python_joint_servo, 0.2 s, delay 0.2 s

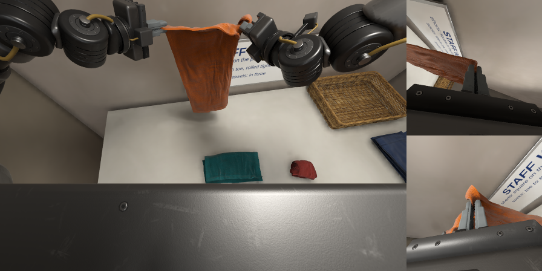R joints 129 26 -147 136 14 -67 173, 574 -118 566, 91 36 -19, 10 -65 -75, 6. L joints 78 44 -60 132 -55 -43 29, 575 115 572, 79 -54 -29, 24 -17 96, 3. Torso joints 942. Base. Head 0 63. Camera 113 1 818, 45 0 -89, 0 -100 0
right.servo_j([2.245, 0.461, -2.560, 2.372, 0.250, -1.169, 3.011])
right.gripper.move(0.006)
left.servo_j([1.367, 0.763, -1.043, 2.302, -0.961, -0.755, 0.510])
left.gripper.move(0.003)
torso.move(0.942)
base.move(0.000, 0.000, 0.000)
head.move(0.000, 1.099)

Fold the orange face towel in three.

right.servo_j([2.249, 0.444, -2.566, 2.374, 0.242, -1.193, 3.031])
right.gripper.move(0.004)
left.servo_j([1.367, 0.765, -1.042, 2.304, -0.960, -0.754, 0.507])
left.gripper.move(0.000)
head.move(-0.002, 1.098)
